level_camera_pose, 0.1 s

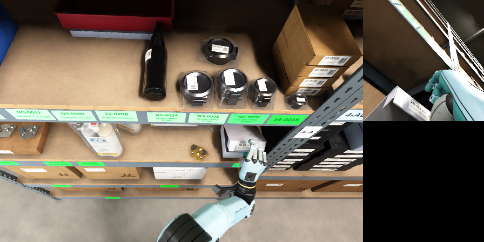R 275 730 319, 13 -11 99, -2 -99 -11, 31, tips 15 13 110, 17 75 107, 6 44 74, -10 40 66, -21 39 60. Camera 1766, 4 88 47, 100 -5 0
R569682330513489599498401489031t500500500i500500500m500500500r500500500l500500500

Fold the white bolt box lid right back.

R569682330513487598498401488029i500495500
